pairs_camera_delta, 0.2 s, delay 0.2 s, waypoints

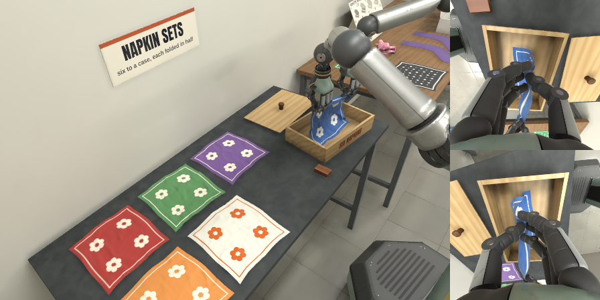R 533 -253 1402, 9 76 64, 63 46 -63, 0, tips 0 -9 145, 23 -3 146, 0 8 148, -23 -4 145. L 382 -173 1314, 9 76 64, -63 -46 63, 0, tips 0 10 145, 23 3 144, 0 -8 148, -23 2 146. Base. Camera 934, -9 -76 -64

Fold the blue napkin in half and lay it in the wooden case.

R: position x=-15 y=+6 z=+35 rotation rx=-0.4 ry=+0.3 rz=+0.2 thumb thumb_x=+0 thumb_y=+11 thumb_z=-5 index index_x=+0 index_y=-2 index_z=-1 middle middle_x=+0 middle_y=-9 middle_z=-3 ring ring_x=+0 ring_y=-2 ring_z=-1 | L: position x=-16 y=+6 z=+34 rotation rx=-0.1 ry=-0.3 rz=+0.0 thumb thumb_x=+0 thumb_y=-11 thumb_z=-6 index index_x=+0 index_y=+0 index_z=+0 middle middle_x=+0 middle_y=+10 middle_z=-5 ring ring_x=+0 ring_y=+4 ring_z=-2 | base forward=+0 left=+0 turn_left=+0.0
